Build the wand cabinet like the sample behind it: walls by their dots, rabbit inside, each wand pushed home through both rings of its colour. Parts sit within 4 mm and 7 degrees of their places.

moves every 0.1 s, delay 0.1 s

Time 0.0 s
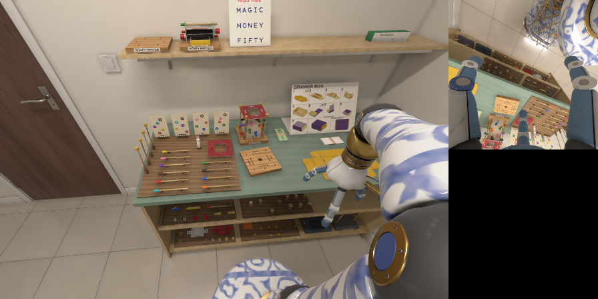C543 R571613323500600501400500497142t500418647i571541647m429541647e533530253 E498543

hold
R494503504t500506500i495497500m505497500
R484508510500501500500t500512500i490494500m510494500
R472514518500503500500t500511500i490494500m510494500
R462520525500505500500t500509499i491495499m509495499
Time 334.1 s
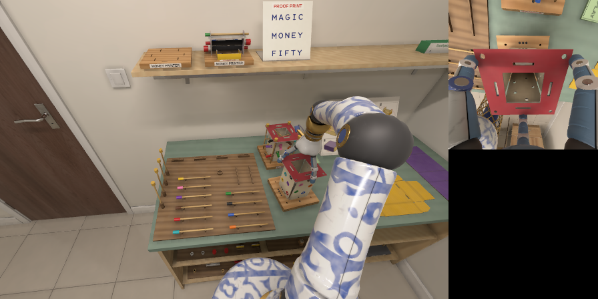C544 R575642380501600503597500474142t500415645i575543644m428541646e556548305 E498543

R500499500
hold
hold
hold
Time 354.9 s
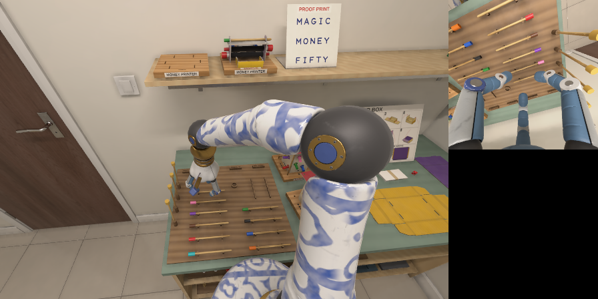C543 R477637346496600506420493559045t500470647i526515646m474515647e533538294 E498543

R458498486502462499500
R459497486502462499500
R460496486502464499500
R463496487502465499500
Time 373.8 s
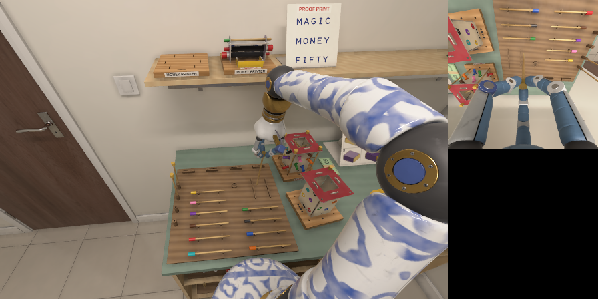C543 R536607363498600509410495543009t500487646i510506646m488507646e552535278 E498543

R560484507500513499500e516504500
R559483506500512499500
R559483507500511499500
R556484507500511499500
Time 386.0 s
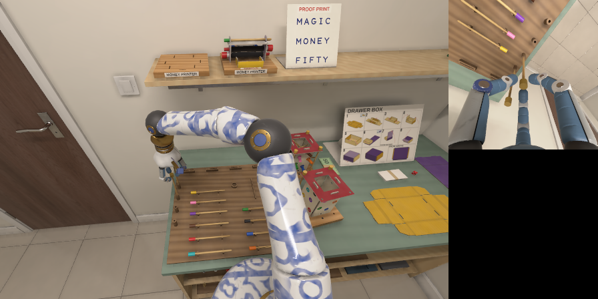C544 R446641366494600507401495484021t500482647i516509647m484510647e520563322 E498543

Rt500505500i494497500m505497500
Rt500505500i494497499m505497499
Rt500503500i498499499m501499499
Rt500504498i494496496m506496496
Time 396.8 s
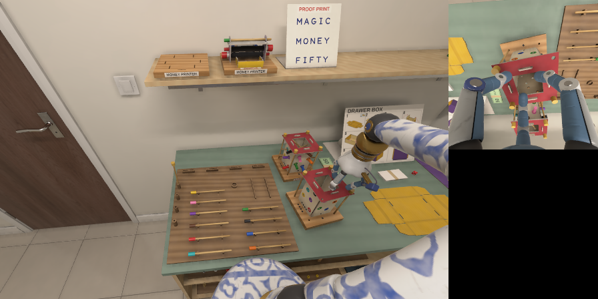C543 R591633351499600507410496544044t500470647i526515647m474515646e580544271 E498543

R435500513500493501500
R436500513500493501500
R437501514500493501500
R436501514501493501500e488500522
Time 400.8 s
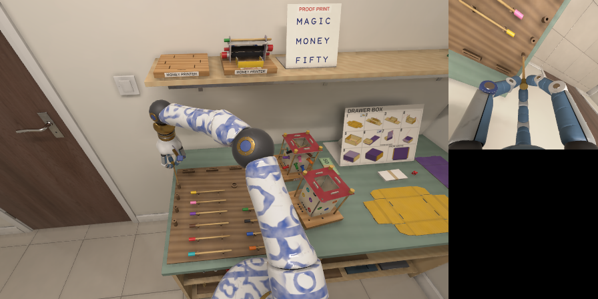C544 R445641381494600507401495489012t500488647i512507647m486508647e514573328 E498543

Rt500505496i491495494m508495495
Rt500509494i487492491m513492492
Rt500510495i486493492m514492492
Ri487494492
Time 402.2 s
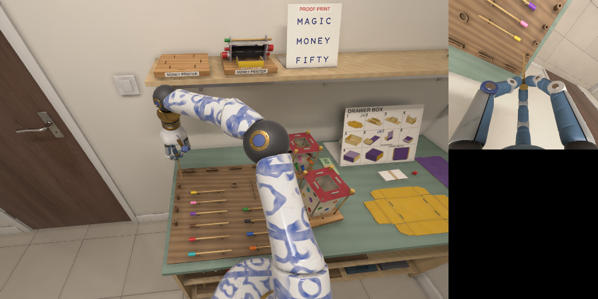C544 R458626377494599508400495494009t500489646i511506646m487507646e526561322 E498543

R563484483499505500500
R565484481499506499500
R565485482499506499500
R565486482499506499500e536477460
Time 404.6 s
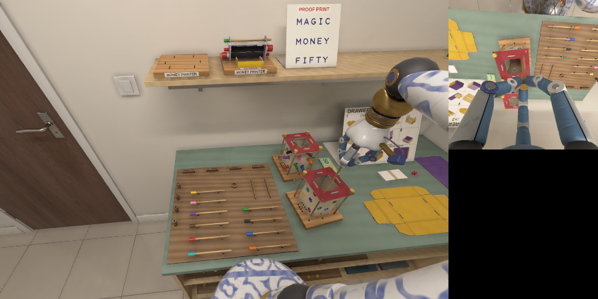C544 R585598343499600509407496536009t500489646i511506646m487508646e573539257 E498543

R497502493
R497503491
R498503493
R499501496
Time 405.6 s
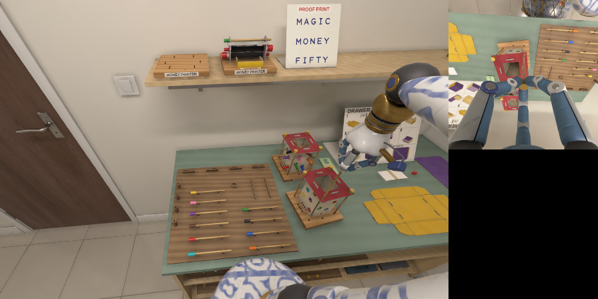C544 R584599339499600509407496536009t500489646i511506646m487508646e572539253 E498543

R500502500
R500503499
R500503499
R500502500
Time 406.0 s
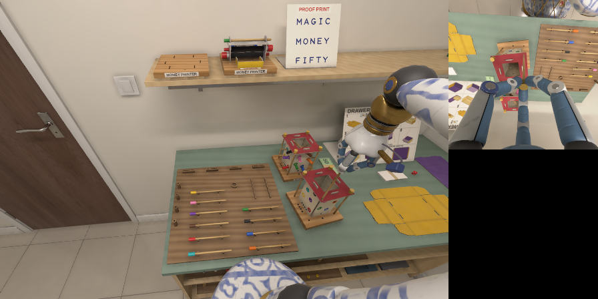C544 R584600339499600509407496536009t500489646i511506646m487508646e572539253 E498543

hold
hold
hold
R500503501i487496493
R500507503499500500500
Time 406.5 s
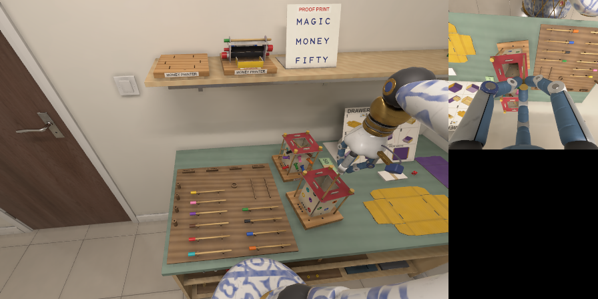C543 R584601339499600509407496536009t500489646i511506646m487508646e572539253 E498543

R499508503498500499500
R499508503498500499500
R499512502
R500517501
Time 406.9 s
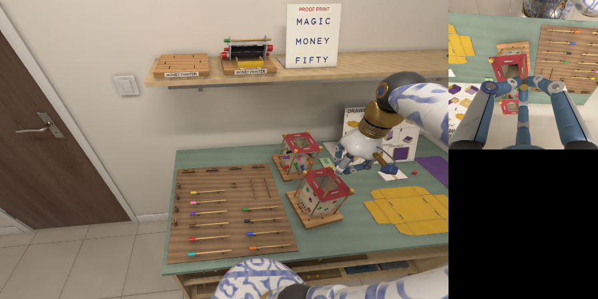C544 R583605340500600507407497536009t500490646i510507646m487508646e573539256 E498543

R500525500
R500532500
R500535500
R501536500
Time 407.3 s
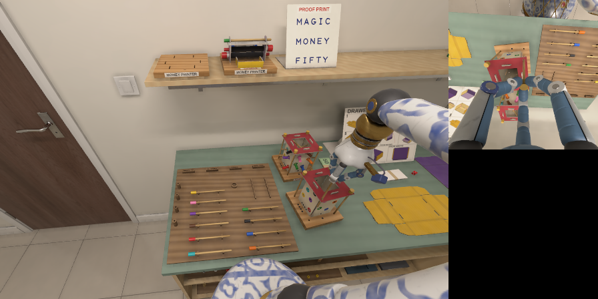C543 R584617340500600506407497536009t500490646i510507646m487508646e575540257 E498543

R500535500
R500535500
R500530500
R500523500
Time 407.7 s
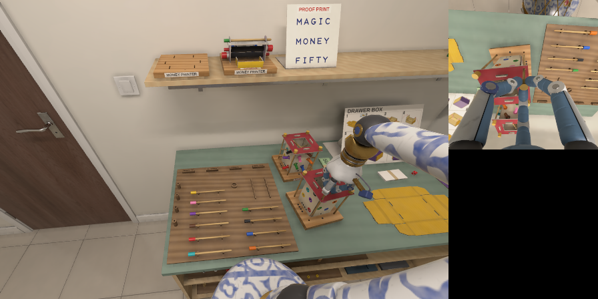C544 R584632340500600506407497536009t500490646i510507646m487508646e579543260 E498543

R500513500
hold
hold
hold
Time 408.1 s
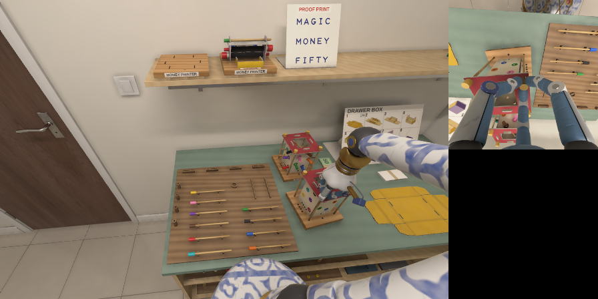C544 R584637340500600507407497536009t500490646i510507646m487508646e580543261 E498543

R500501500
R500502500499500500500t499508495m514493492
R500503501
R501503501
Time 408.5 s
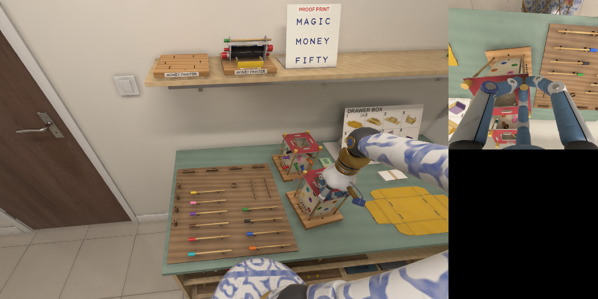C544 R584638340500600506407498536009t500490645i510507646m487508646e581544262 E498543

R500503500
R500503500
R500500500
R500499500
hold
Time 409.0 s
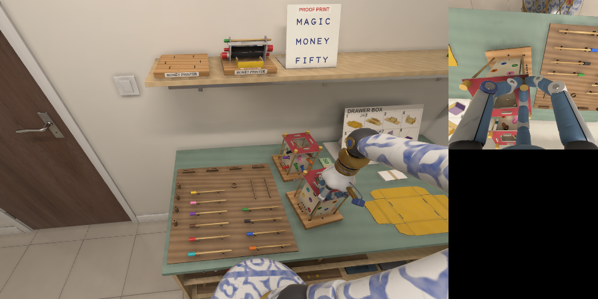C544 R584638341500600506407498536009t500490645i511507646m487508645e581544262 E498543

hold
hold
hold
R500498500
R500497500
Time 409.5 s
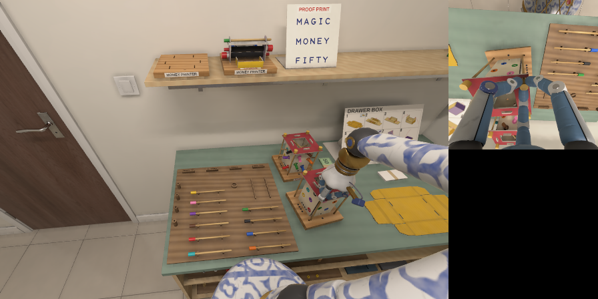C544 R584638341500600506407498536009t500490645i510507646m487508645e581544262 E498543

R500497500
hold
hold
hold
R501500500500500502500t499507497m514494493
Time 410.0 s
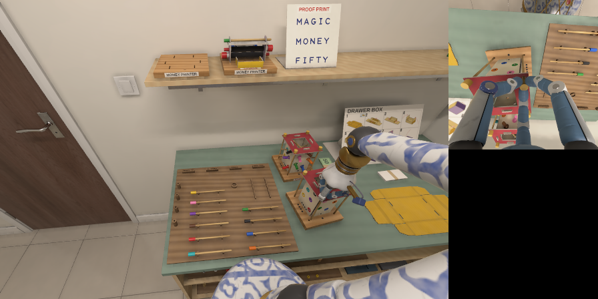C544 R584637341500600506407498536009t500490645i510507646m487508645e580543262 E498543

R501500500501500503500
R501500500501500503500
Rt499508496m515493492
R500500500
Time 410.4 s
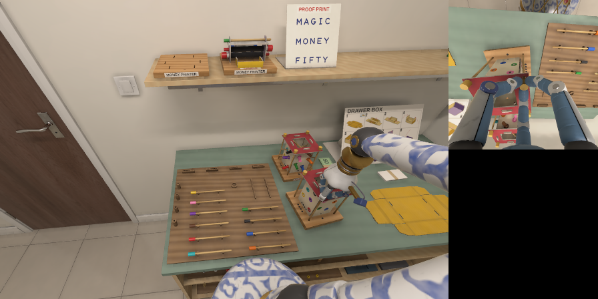C543 R584637341496600506407494536009t500490645i511507646m487508646e582545261 E498543

hold
hold
R500501500500500499500
R499502500
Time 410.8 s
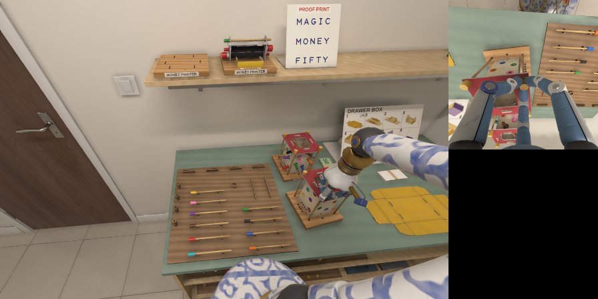C544 R584637341496600507407494536009t500490645i511507646m487508646e582545261 E498543

R499502500500500499500
R500502500
R500503500
R500503500
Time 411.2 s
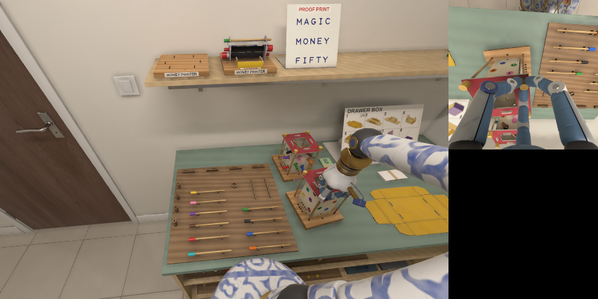C544 R584638341497600506407495536009t500490645i511507646m487508646e582544262 E498543

R500504500
R500505500
hold
hold
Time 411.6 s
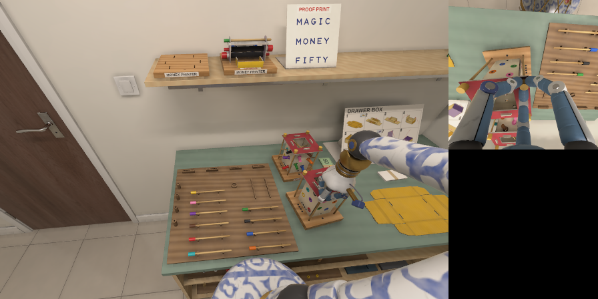C544 R584640340497600506407495536009t500490645i511507646m487508646e582545262 E498543

hold
Rt500504498i493497497m508496496
Rt500499500i499500500m501500500
Ri501500500m499500500
Rt500499500i501501500m499501500
Rt500498499i501501499m499501499
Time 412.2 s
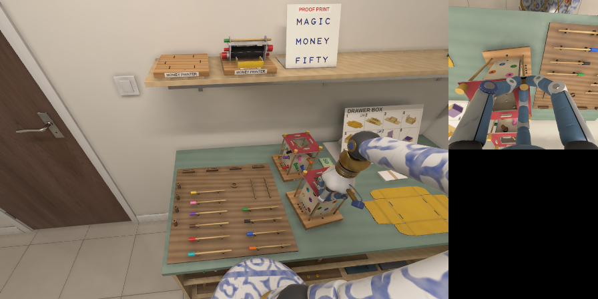C544 R584640341497600507407495536013t500488646i512507647m485509646e582545262 E498543

Rt500497500i502502500m498501500
Rt500490501i508505500m492504500
Rt500488501i509505500m491505500
Rm494503500
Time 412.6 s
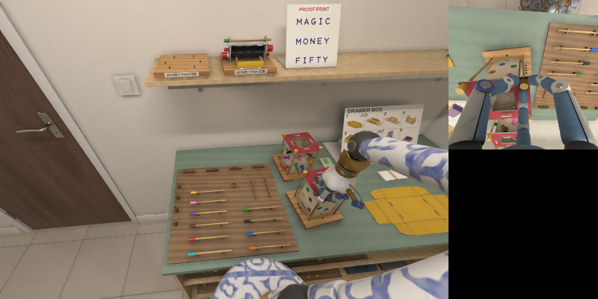C544 R584640341497600507407495536028t500479646i518511646m480512646e582545262 E498543

hold
hold
Rt500499500
R499495500499501500500m500500501
R499485499499503499500
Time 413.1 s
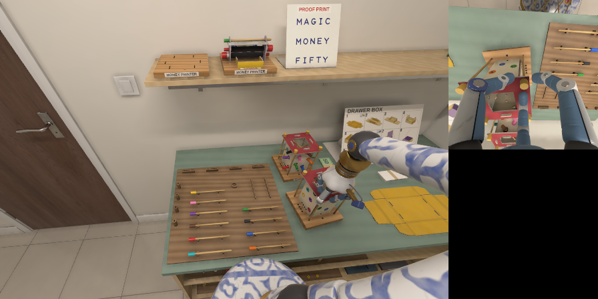C544 R584640340497600506407495537036t500474646i522513646m477513646e582545262 E498543

R489482501499508499500i501500500
R473487503498515498500
R459496507497521497500
R449503510497523497500
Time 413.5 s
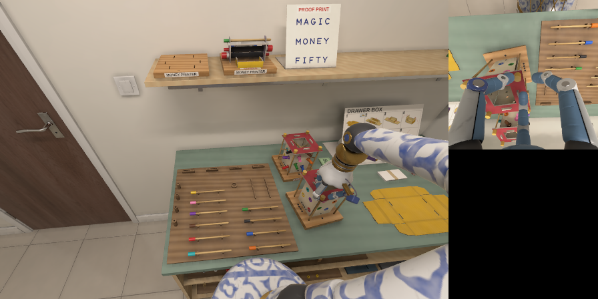C543 R576634341501600504414499551036t500474646i522513646m477513647e571539265 E498543

R446508512498524497500
R447511513498524496500e480498529
R447513514499525496500e487503533
R447515515499525496500e490507538
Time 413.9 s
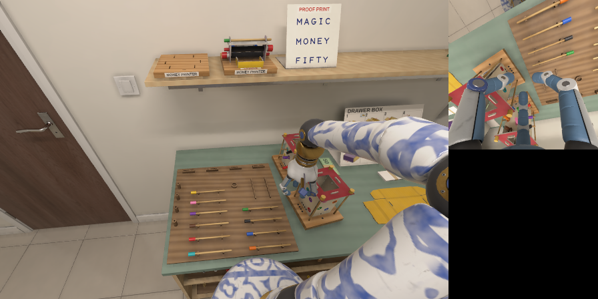C543 R553638346507600499438505578037t500474646i523513646m477513647e561537278 E498543

R448516515499525496500e489510541
R447517515500526495500e485513543
R448516515501526494500e481515542
R448515514501525494500e477517542
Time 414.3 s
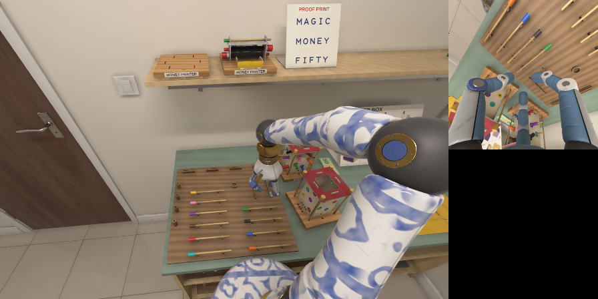C544 R531645352514599494472510596037t500474646i523513646m477513647e554542297 E498543

R447515515502526494500e472519541
R447516515502526494500
R448516514502525494500
R447516514503525493500
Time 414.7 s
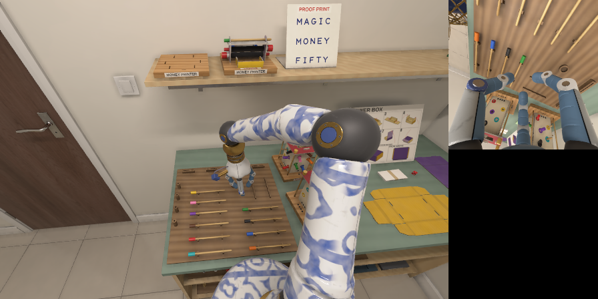C544 R509652358520597488511510599037t500474646i523513646m477513647e540552314 E498543

R447516514503524493500
R447516514504523493500e456533526
R448517515504523492500e455537523
R448518515504523492500
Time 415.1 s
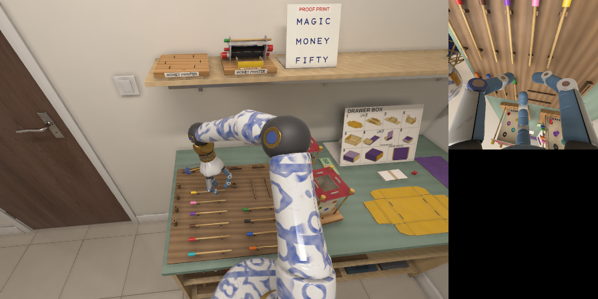C544 R486659364526595484546503589037t500474646i523513646m477513647e521566326 E498543

R448519515505522493500
R451520514505521493500
R464521510504517494500
R480521506503512495500
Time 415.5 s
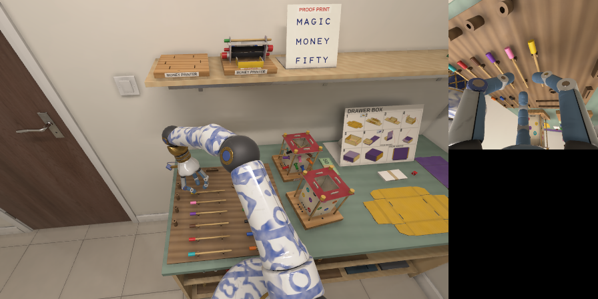C544 R465667370531593479572492569037t500474646i523513646m477513647e500587329 E498543

R493516502502506498500
hold
R500501501501500500500
R500499501
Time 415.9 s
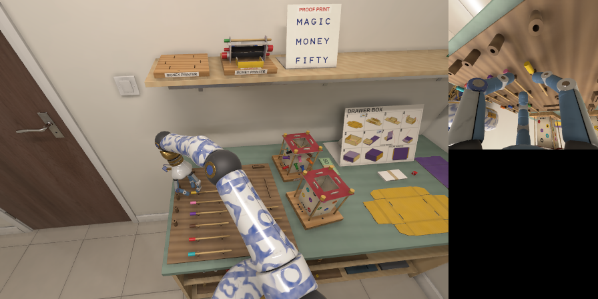C544 R462673371533592479577488563037t500474646i523513646m477513647e497591329 E498543

hold
R500506500
R500517501
R500521501
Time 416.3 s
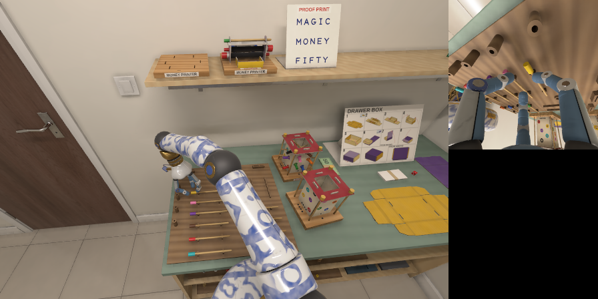C543 R462675371533592479577487563037t500474646i523513646m477513647e496593330 E498543

R500517500500501500500
R500510500
hold
hold
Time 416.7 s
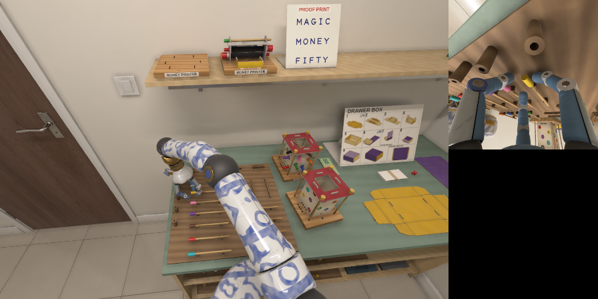C544 R462681371533592479577487562036t500474646i522513646m477513647e495597330 E498543

Ri501500501
hold
Rt500504500i498498501m505497500
Ri497498501
Rt500504500i497498500
Rt500504500i496498500m505497499
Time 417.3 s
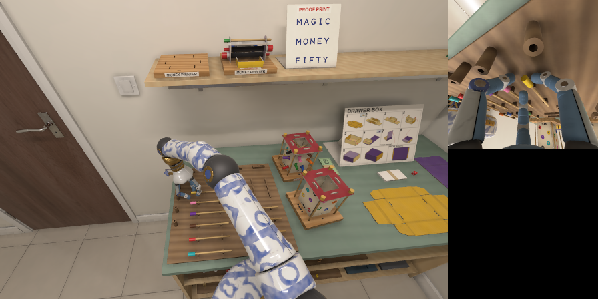C544 R462681371533592479577487562029t500477646i519511647m481511647e495596330 E498543

Rt500504500i496497500m505497500
Rt500504500i499499500
Rt500504500i501500500m504498500
Rt500504501m505497500
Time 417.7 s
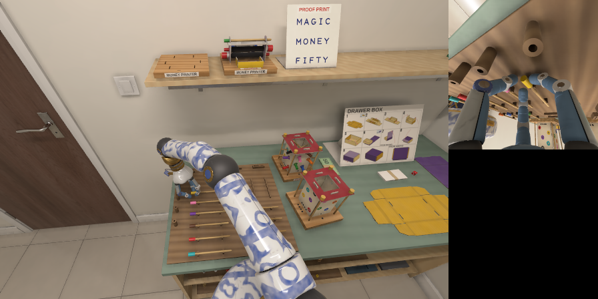C544 R462681371533592479577487562021t500482646i518510647m486508647e495596330 E498543

Rt500504500m505497500
Rt500505500m505497500
Rt500505500m505497500
Rt500505500m505497500
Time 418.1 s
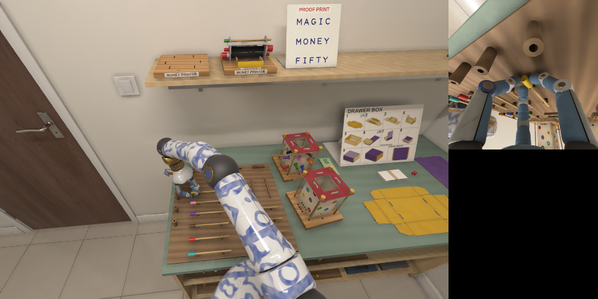C544 R462681371533592479577487562013t500487647i518511647m491505647e495596330 E498543

Rt500505500m501499499
Rt500501499i498499499m503499498
hold
hold
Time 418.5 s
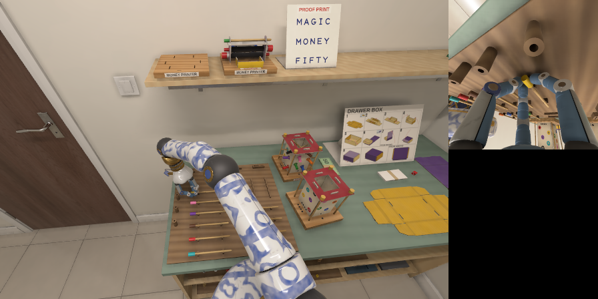C544 R462681371533592479577487562010t500491647i518511647m493504647e495596330 E498543

hold
Rm502500500
hold
Rt500503499i494497498m505497498
